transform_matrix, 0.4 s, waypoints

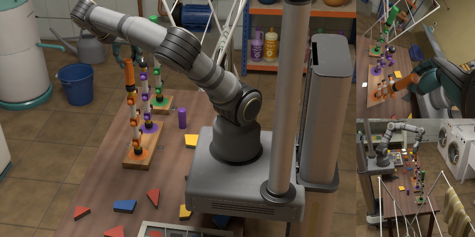R 392 -126 374, 0 0 -100, -75 -66 0, 21, tips 11 23 104, 21 56 105, 5 57 105. Base. Camera -20 1079 1069, 18 -79 -58, -98 -19 -4
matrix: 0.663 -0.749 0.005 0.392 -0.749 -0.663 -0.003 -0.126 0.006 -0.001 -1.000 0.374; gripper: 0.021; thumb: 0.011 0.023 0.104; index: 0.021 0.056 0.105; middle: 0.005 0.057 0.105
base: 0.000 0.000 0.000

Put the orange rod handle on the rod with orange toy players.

matrix: 0.334 -0.943 0.003 0.393 -0.943 -0.334 -0.005 -0.126 0.006 -0.001 -1.000 0.371; gripper: 0.006; thumb: 0.018 0.055 0.090; index: 0.018 0.039 0.099; middle: 0.005 0.040 0.098
